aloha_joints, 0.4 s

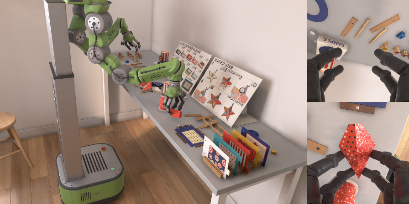R joints 39 -3 43 72 122 146 -108, 409 -467 59, 0 0 -100, -99 -17 0, 42, tips 18 -29 146, 18 28 146, -18 14 146, -18 -12 146. L joints 24 -28 61 94 143 113 56, 495 381 185, 52 23 -82, -45 89 -4, 56, tips 18 36 147, 18 -36 147, -18 -35 147, -18 36 147. Torso joints 718. Base. Camera -256 -1632 763, 38 81 -44, 91 -41 4
[0.424, -0.482, 1.073, 1.632, 2.500, 1.980, 0.977, 0.45, 0.018, 0.036, 0.147, 0.018, -0.036, 0.147, -0.018, -0.035, 0.147, -0.018, 0.036, 0.147, 0.689, -0.051, 0.748, 1.257, 2.125, 2.547, -1.879, 0.33, 0.018, -0.029, 0.146, 0.018, 0.028, 0.146, -0.018, 0.014, 0.146, -0.018, -0.012, 0.146, 0.718, 0.000, 0.000, 0.000]

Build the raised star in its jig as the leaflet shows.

[0.425, -0.482, 1.073, 1.633, 2.501, 1.980, 0.977, 0.45, 0.018, 0.036, 0.147, 0.018, -0.036, 0.147, -0.018, -0.035, 0.147, -0.018, 0.036, 0.147, 0.681, -0.083, 0.843, 1.247, 2.051, 2.630, -1.925, 0.21, 0.018, -0.022, 0.144, 0.018, 0.016, 0.143, -0.018, 0.001, 0.141, -0.018, 0.000, 0.140, 0.718, 0.000, 0.000, 0.000]
